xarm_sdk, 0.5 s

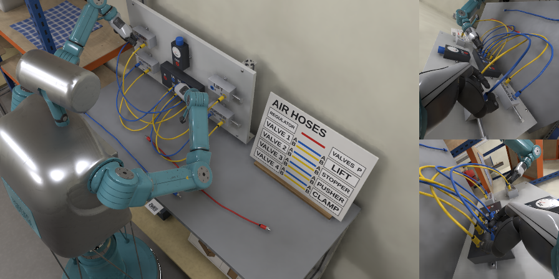R 591 51 153, 44 24 -87, 7 95 30, 6, tips 17 32 107, 18 62 108, 7 44 73. L 588 389 254, 36 12 -93, -8 99 10, 6, tips 18 -32 107, 18 -62 108, 6 -44 72. Base. Camera -201 -856 1337, 46 45 -77, 70 -71 0
right.set_servo_cartesian([591.2, 50.6, 152.6, 161.2, 23.6, 167.9])
right.set_gripper_position(54)
right.move_thumb(17.4, 32.0, 106.6)
right.move_index(17.8, 62.1, 107.7)
right.move_middle(6.6, 44.1, 72.6)
left.set_servo_cartesian([587.7, 388.8, 254.3, 174.1, 21.2, -177.5])
left.set_gripper_position(51)
left.move_thumb(17.8, -32.2, 106.6)
left.move_index(18.0, -62.1, 107.6)
left.move_middle(6.3, -43.7, 72.3)
base.move(0.0, 0.0, 0.0)

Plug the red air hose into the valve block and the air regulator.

right.set_servo_cartesian([581.8, 44.7, 166.1, 160.6, 24.5, 164.3])
right.set_gripper_position(52)
right.move_thumb(17.4, 32.2, 106.7)
right.move_index(17.3, 62.6, 107.7)
right.move_middle(6.6, 43.5, 74.7)
left.set_servo_cartesian([581.0, 385.6, 268.6, 174.6, 22.2, -174.5])
left.set_gripper_position(56)
left.move_thumb(17.9, -31.6, 106.5)
left.move_index(17.8, -62.0, 107.7)
left.move_middle(6.3, -43.8, 74.0)
base.move(0.2, 0.0, 0.0)
